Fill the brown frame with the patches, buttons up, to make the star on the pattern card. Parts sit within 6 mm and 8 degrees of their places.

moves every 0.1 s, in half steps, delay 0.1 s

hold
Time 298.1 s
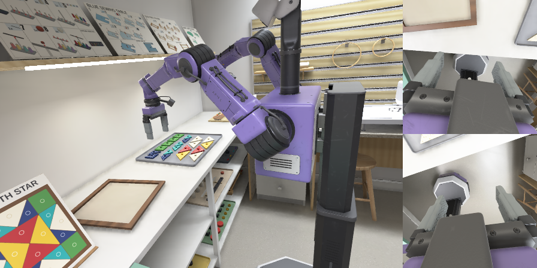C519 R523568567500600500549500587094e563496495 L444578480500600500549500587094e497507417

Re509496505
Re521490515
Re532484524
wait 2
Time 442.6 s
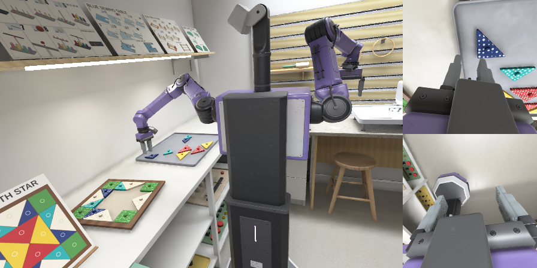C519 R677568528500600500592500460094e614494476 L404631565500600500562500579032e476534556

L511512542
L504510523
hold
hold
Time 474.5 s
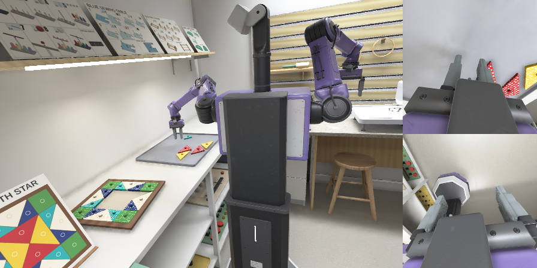C519 R677568527500600500592500460094e614494476 L447631613500600499599500486031e502540563

L510512557502518499500
L506510534
L503508517
hold
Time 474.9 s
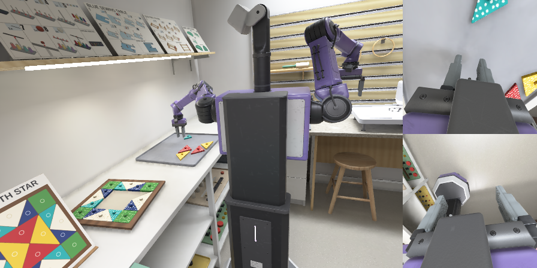C519 R677568528500600500592500460094e614494476 L450632626500600499596500472031e497547565

L499502503
hold
hold
hold
B504500500
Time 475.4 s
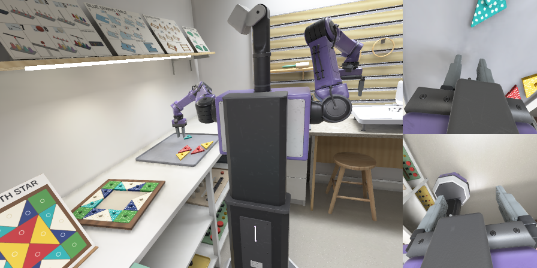C519 R677568527500600500592500460094e614494476 L450633627500600500596499471031e496547565

B516500500
B533500500
B546500501
B551500501
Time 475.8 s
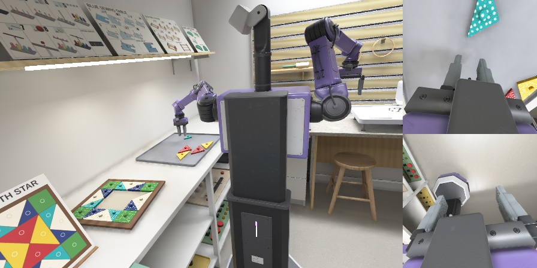C519 R679567531500600501592500460094e616494481 L452632632501600501596499471031e499547570

B546500501
B533500501
B516500501
hold
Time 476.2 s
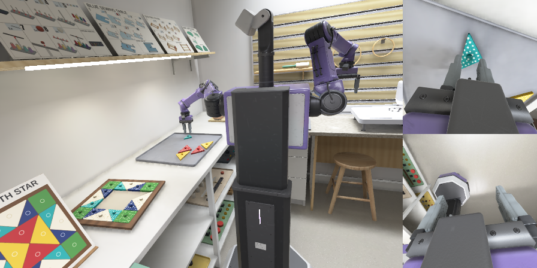C519 R688568552500600499592500460094e623494498 L460634651500600499596500471031e506547587

hold
hold
hold
hold
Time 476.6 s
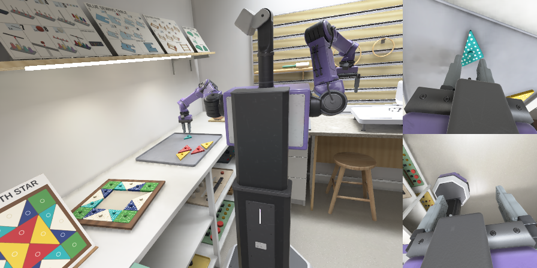C519 R687567550500600500592500461094e623494499 L459633649501600500596500471031e506547588

hold
hold
hold
hold
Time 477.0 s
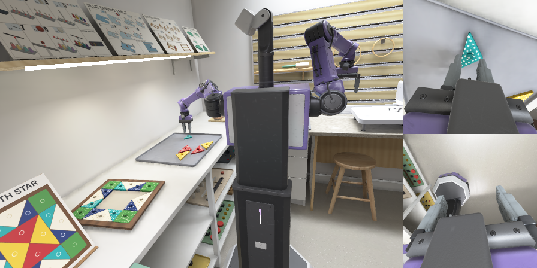C519 R687568550500600500592500460094e624494499 L460633650501600500596500471031e506547588

hold
hold
hold
L499514498
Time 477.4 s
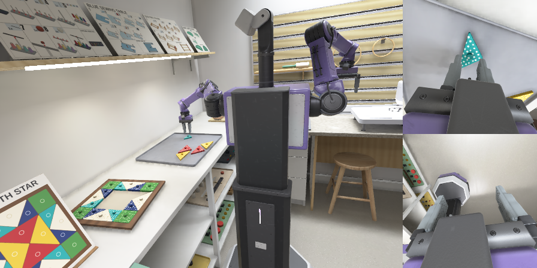C519 R687568550500600500592500460094e624494499 L460633650500600500596500471031e506547588

L502530499
L502542499
L500542500
L500532500
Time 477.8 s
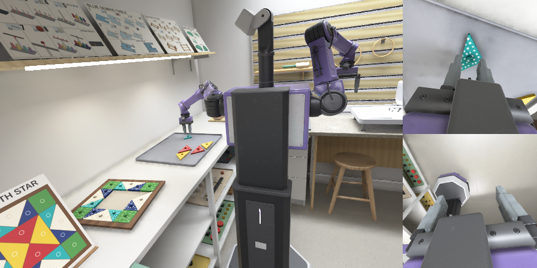C519 R687568550500600500592500460094e624494499 L460637650500600500596499471031e506549588

L500520500
L500510500
hold
L500502500
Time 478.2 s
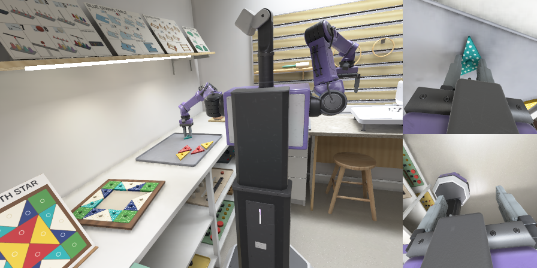C519 R687568550500600500592500460094e624494499 L460641650501600500596499471031e505552588

L500500500501500502469
hold
hold
L500500500500500500500
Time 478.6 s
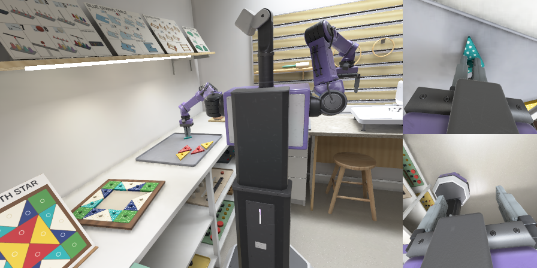C519 R687568550500600500592500460094e624494499 L460641650500600500596500471012e505552588

L500498500
L500484500
L500468496
L497446483500494500500
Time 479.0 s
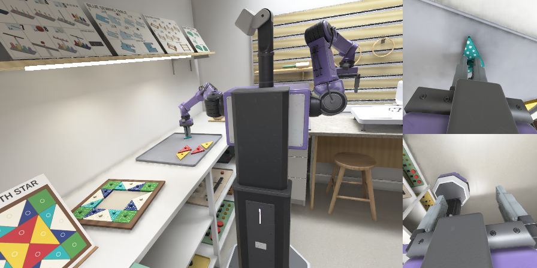C519 R687568550500600500592500460094e623494499 L460641650500600500596500471012e505552588

L493436465500486500500
L485440430500472500500e537430488
L477456397498460501500e541426483
L470474372498450501500e542432480
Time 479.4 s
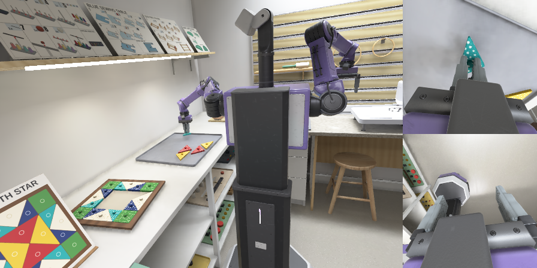C519 R687568550500600500592500460094e624494499 L458632644500600501598500479012e508543587

L467486360497446499500e532438479
L467494355499444498500e524450481
L467498355499444498500
L467500355500442500500
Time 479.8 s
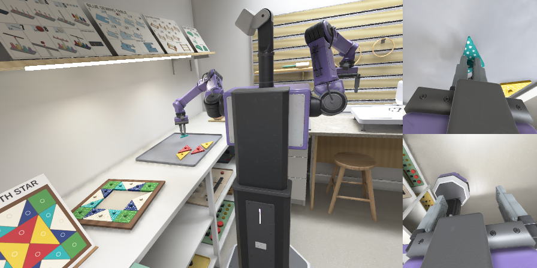C519 R687568550500600500592500460094e623494499 L454629627500600501600500502012e514534584

L466500353498442501500
L467500352497442499500e494468485
L467500352497444499500e486474487
L467500355497444499500e482478489
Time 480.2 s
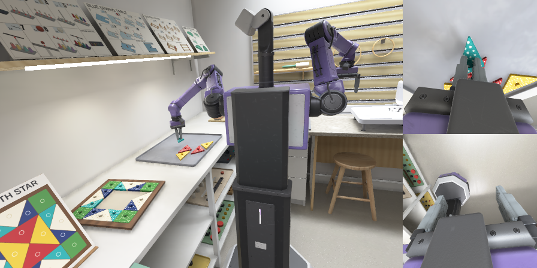C519 R687568550500600500592500460094e624494499 L449629605500600501595500532012e514527581

L467500355498444501500e473480490
L467500355498444501500e464482491
L467500355500444500500e457484490
L468500357500444500500e448488491
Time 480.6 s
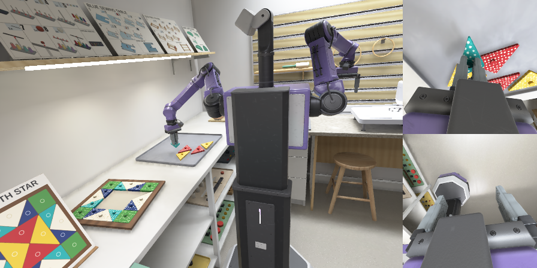C519 R687568550500600500592500460094e624494499 L444629584500600500582500558012e511524580

L469500356500444500500e441492490
L469500356498444501500e436496489
L468500357498444501500e427500487
L467500355498444501500e421506483
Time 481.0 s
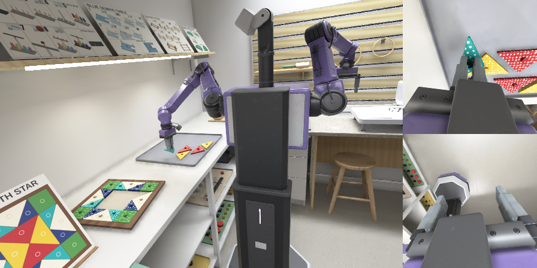C519 R687568550500600500592500460094e624494499 L438629559500600501559500581012e502522578

L467500355500444500500e413510481
L468500354499444498500e408514477
L467500355500444500500e404520475
L467500355498444501500
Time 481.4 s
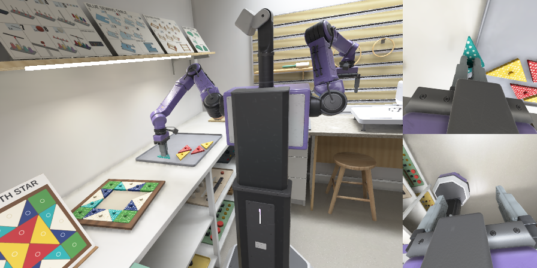C519 R687568550500600500592500460094e624494499 L433629538500600501532499595012e490523575

L468500357498444501500
L468500357498444501500
L468500357498444501500
L468500354498444501500
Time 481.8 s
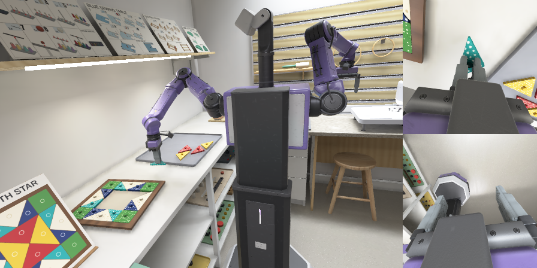C519 R687568550500600500592500460094e624494499 L429629519500600501507499600012e475526570

L467500355498444501500
L468500354500444500500
L467500355500444500500
L468500354500446500500
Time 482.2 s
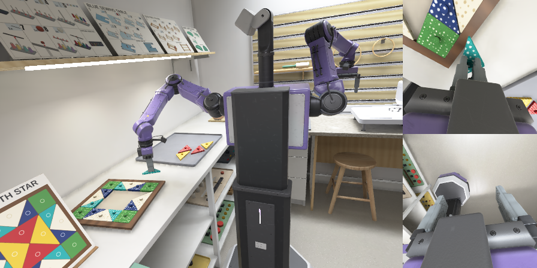C519 R687568550500600500592500460094e624494499 L423629495500600501474499597012e460533560

L468502357498446501500
L470508369497450499500
L475514385497456499500e448602431
L481524416498468501500e464586447
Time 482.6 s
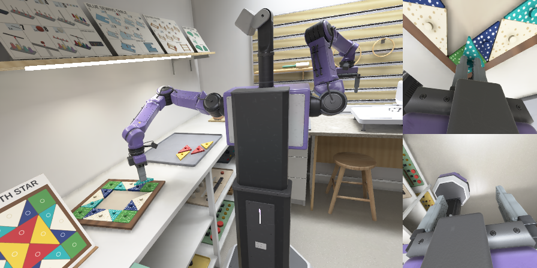C519 R687568550500600500592500460094e624494499 L418630474501600501448500586012e447546549

L488528444498478501500
L493526472
L498520489
hold
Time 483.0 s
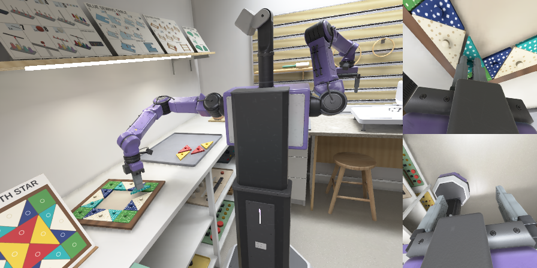C519 R687568550500600500592500460094e624494499 L416633465501600500439500579012e443557541

hold
hold
L500500500
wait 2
L502510499
L502520499
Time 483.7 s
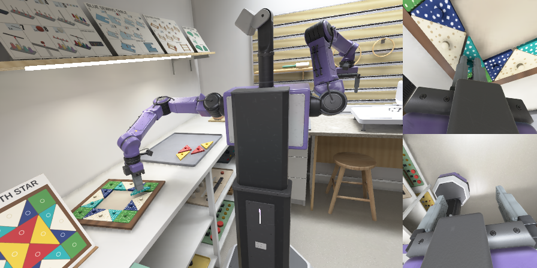C519 R687568550500600500592500460094e624494499 L416635465500600500438500579012e443558541

L503528501
L503528501
L507524500
L511518503
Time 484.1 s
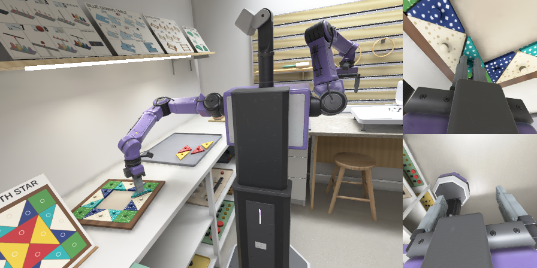C519 R687568550500600500592500460094e624494499 L416638465500600500438500579012e442558540

L511512503
L508506502
hold
hold
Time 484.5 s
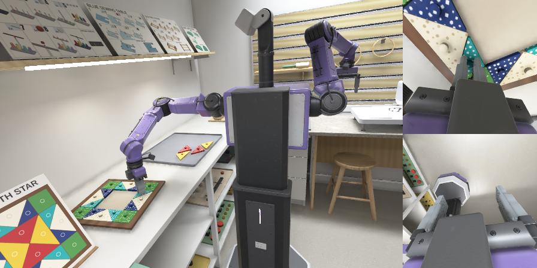C519 R687568550500600500592500460094e624494499 L418640465500600500438500579012e443559541

hold
L500500500500500500519
hold
hold
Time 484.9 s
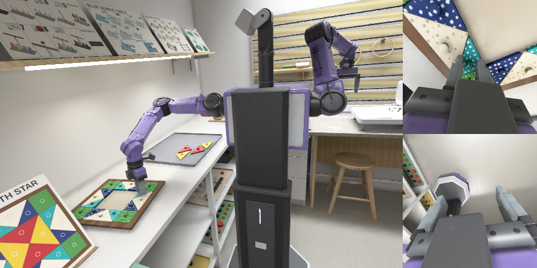C519 R687568550500600500592500460094e624494499 L418640465500600500438500579027e443559541

hold
L500492500
L500478500
L503462510
L511450531500504500500
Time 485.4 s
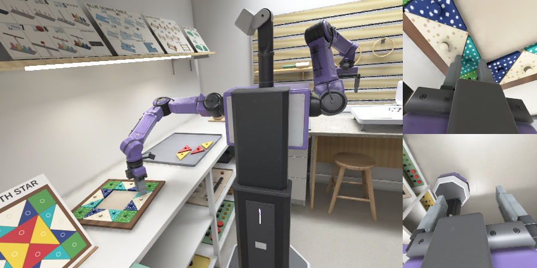C519 R687568550500600500592500460094e624494499 L418639465500600500438500579031e443558541

L522450561500510500500
L532460595500518500500
L540474620500522500500
L544488636502524499500
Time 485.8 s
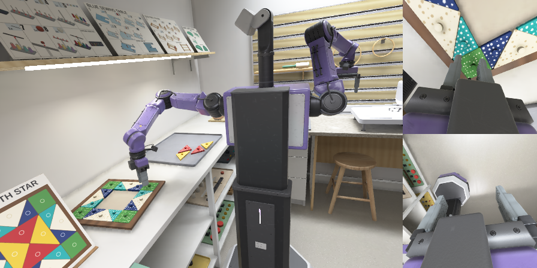C519 R687568550500600500592500460094e623494499 L421632474500600500442500582031e446550547

L547494641502524499500
L549498645502526499500
L549500645500526500500
L549500645499526498500
